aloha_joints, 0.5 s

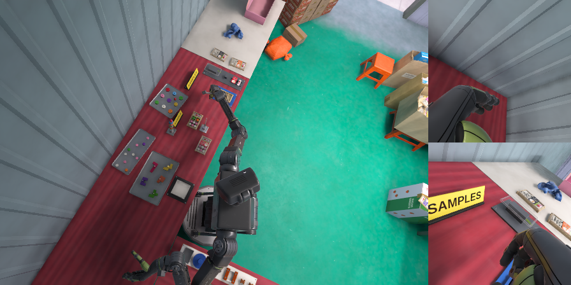R joints -28 45 63 72 29 -60 39, 152 -819 64, 17 -5 -98, 2 -100 5, 12, tips 17 28 106, 18 67 107, 6 43 74, -10 40 66, -22 39 59. L joints 39 52 -5 139 29 -104 149, 477 323 425, 93 -33 -18, -23 -88 42, 96, tips 15 12 123, 21 -106 124, 4 -106 125, -13 -107 122, -28 -104 102. Torso joints 457. Base. Camera 289 178 1761, -11 -34 -93, -99 -7 14
[0.674, 0.908, -0.094, 2.432, 0.502, -1.816, 2.603, 1.00, 0.015, 0.012, 0.123, 0.021, -0.106, 0.124, 0.004, -0.106, 0.125, -0.013, -0.107, 0.122, -0.028, -0.104, 0.102, -0.480, 0.780, 1.106, 1.259, 0.501, -1.045, 0.679, 0.13, 0.017, 0.028, 0.106, 0.018, 0.067, 0.107, 0.006, 0.043, 0.074, -0.010, 0.040, 0.066, -0.022, 0.039, 0.059, 0.457, 0.000, 0.000, 0.000]

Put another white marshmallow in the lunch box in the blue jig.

[0.675, 0.908, -0.096, 2.433, 0.502, -1.816, 2.603, 1.00, 0.015, 0.012, 0.123, 0.021, -0.106, 0.124, 0.004, -0.106, 0.125, -0.013, -0.107, 0.122, -0.028, -0.104, 0.102, -0.365, 0.821, 1.006, 1.384, 0.791, -1.043, 0.549, 0.13, 0.017, 0.028, 0.106, 0.018, 0.067, 0.107, 0.006, 0.043, 0.074, -0.010, 0.040, 0.066, -0.021, 0.039, 0.059, 0.457, 0.000, 0.000, 0.000]
